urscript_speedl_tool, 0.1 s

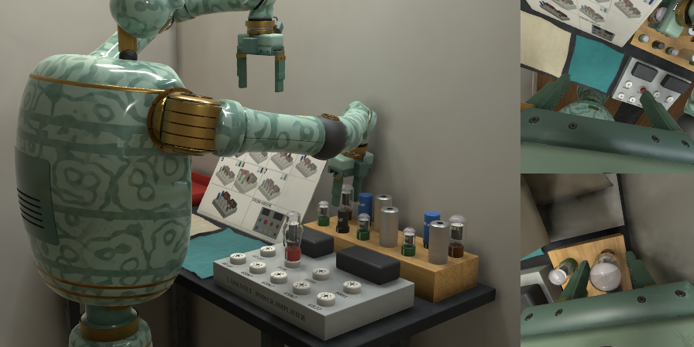R 214 501 1772, -10 98 14, 78 -1 62, 56. L 0 209 1749, 1 100 0, 72 0 -69, 110. Base. Camera 624, 0 24 97, 100 0 0

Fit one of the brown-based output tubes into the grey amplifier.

speedl(in_tool([0.000, 0.005, -0.001, 0.00, 0.00, 0.00]), a=5) # right
rq_move(143) # right
speedl(in_tool([0.000, 0.000, 0.000, 0.00, 0.00, 0.00]), a=5) # left
rq_move(0) # left
set_base([0.000, 0.000, 0.00])
